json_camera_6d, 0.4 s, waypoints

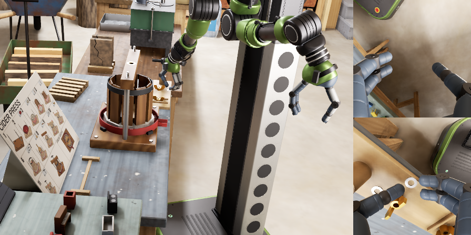R -33 -136 2250, -9 89 44, 70 37 -61, 20, tips 0 -19 130, 12 18 130, -12 18 130. L 367 -13 1321, -8 89 44, 84 30 -45, 63, tips 0 41 145, 12 -39 146, -12 -39 146. Base. Camera 905, 8 -89 -44
{"right": {"position": [-0.033, -0.136, 2.250], "rotation": [0.707, -0.260, 0.658, 0.702, 0.370, -0.608], "gripper": 0.020, "thumb": [0.000, -0.019, 0.130], "index": [0.012, 0.018, 0.130], "middle": [-0.012, 0.018, 0.130]}, "left": {"position": [0.367, -0.013, 1.321], "rotation": [0.537, -0.334, 0.775, 0.840, 0.302, -0.452], "gripper": 0.063, "thumb": [0.000, 0.041, 0.145], "index": [0.012, -0.039, 0.146], "middle": [-0.012, -0.039, 0.146]}, "base": [0.000, 0.000, 0.000]}

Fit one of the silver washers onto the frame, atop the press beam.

{"right": {"position": [-0.035, -0.127, 2.255], "rotation": [0.705, -0.263, 0.659, 0.704, 0.370, -0.606], "gripper": 0.020, "thumb": [0.000, -0.020, 0.130], "index": [0.012, 0.018, 0.131], "middle": [-0.012, 0.017, 0.130]}, "left": {"position": [0.367, -0.013, 1.321], "rotation": [0.537, -0.334, 0.775, 0.840, 0.301, -0.452], "gripper": 0.063, "thumb": [0.000, 0.041, 0.145], "index": [0.012, -0.040, 0.146], "middle": [-0.012, -0.040, 0.146]}, "base": [0.000, 0.000, 0.001]}
